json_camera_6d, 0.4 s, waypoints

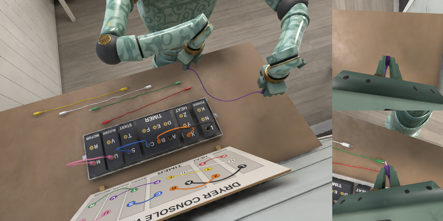R 89 -197 701, -7 29 95, 67 -70 26, 13. L 418 -79 657, 31 35 88, 8 92 -39, 12. Base. Camera 1534, -2 -37 -93
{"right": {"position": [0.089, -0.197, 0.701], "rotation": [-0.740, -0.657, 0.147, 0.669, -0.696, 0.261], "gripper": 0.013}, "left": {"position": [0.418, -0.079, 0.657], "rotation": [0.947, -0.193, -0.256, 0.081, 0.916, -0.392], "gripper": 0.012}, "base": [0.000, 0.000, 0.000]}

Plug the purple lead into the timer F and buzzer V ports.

{"right": {"position": [0.055, -0.179, 0.670], "rotation": [-0.804, -0.496, 0.327, 0.585, -0.758, 0.289], "gripper": 0.000}, "left": {"position": [0.376, -0.164, 0.665], "rotation": [0.838, -0.529, 0.133, 0.540, 0.775, -0.328], "gripper": 0.000}, "base": [0.000, 0.000, 0.000]}
